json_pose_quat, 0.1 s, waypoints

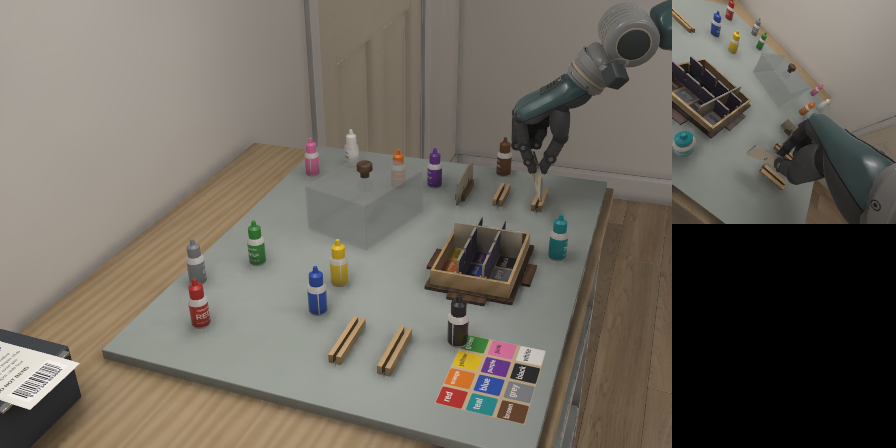R 393 -393 95, 1 1 -100, 99 17 1, 0, tips 15 38 124, 17 51 125, 6 43 71, -10 41 63, -21 39 57. Base. Camera 222 691 596, 37 -79 -48, -92 -40 -5
{"arm": {"position": [0.393, -0.393, 0.095], "rotation": [0.001, 0.645, 0.764, 0.006], "gripper": 0.000, "thumb": [0.015, 0.038, 0.124], "index": [0.017, 0.051, 0.125], "middle": [0.006, 0.043, 0.071], "ring": [-0.010, 0.041, 0.063], "little": [-0.021, 0.039, 0.057]}, "base": [0.000, 0.000, 0.000]}

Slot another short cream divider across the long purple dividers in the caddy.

{"arm": {"position": [0.398, -0.370, 0.099], "rotation": [-0.001, 0.580, 0.815, 0.013], "thumb": [0.016, 0.047, 0.121], "index": [0.018, 0.040, 0.120], "middle": [0.006, 0.043, 0.069], "ring": [-0.010, 0.041, 0.061], "little": [-0.020, 0.040, 0.055]}}
